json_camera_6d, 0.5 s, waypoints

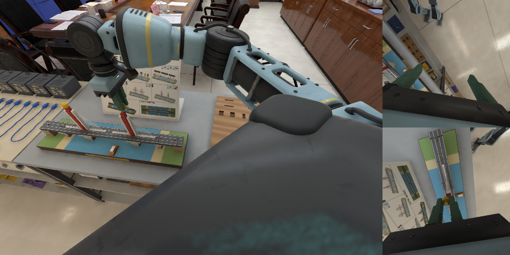R -232 -78 501, -1 63 77, -14 76 -63, 17. L -421 157 148, 0 63 78, -79 48 -39, 110. Base. Head -38 51. Camera 1394, 0 -63 -78
{"right": {"position": [-0.232, -0.078, 0.501], "rotation": [0.990, 0.115, -0.083, -0.141, 0.764, -0.629], "gripper": 0.017}, "left": {"position": [-0.421, 0.157, 0.148], "rotation": [0.616, 0.613, -0.495, -0.788, 0.477, -0.390], "gripper": 0.110}, "base": [0.000, 0.000, 0.000], "head": [-0.661, 0.891]}

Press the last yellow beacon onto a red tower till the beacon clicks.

{"right": {"position": [-0.240, -0.073, 0.504], "rotation": [0.990, 0.117, -0.080, -0.141, 0.764, -0.629], "gripper": 0.000}, "left": {"position": [-0.421, 0.157, 0.148], "rotation": [0.616, 0.613, -0.495, -0.788, 0.478, -0.389], "gripper": 0.110}, "base": [0.000, 0.001, 0.000], "head": [-0.661, 0.891]}
